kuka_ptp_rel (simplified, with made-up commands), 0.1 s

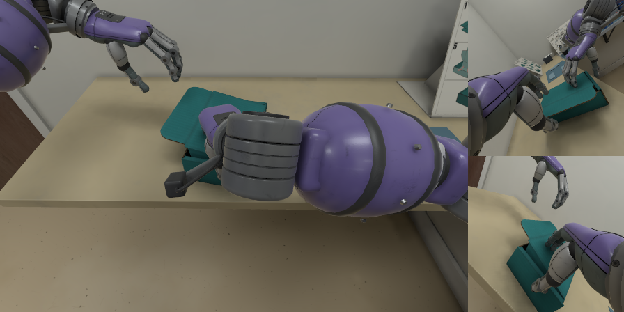R joints 104 26 -77 130 21 -93 74, 501 34 841, 31 8 -95, 91 27 32, 79, tips 15 1 125, 21 95 125, 4 93 125, -13 93 121. L joints 112 32 -47 52 116 -93 -70, 624 148 916, -1 -38 -93, 4 93 -38, 58, tips 15 -10 124, 21 -83 126, 4 -83 125, -13 -84 122. Torso joints 262. Base. Head 0 47. Camera 208 0 1143, 68 0 -73, 0 -100 0

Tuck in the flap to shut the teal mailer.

R: PTP_REL {A1 -0.30, A2 -0.01, A3 -0.31, A4 -0.24, A5 -0.19, A6 0.40, A7 -0.05}
R: GRIP(79.2)
L: PTP_REL {A1 -0.57, A2 0.28, A3 -1.76, A4 2.56, A5 1.08, A6 2.64, A7 0.99}
L: GRIP(63.5)
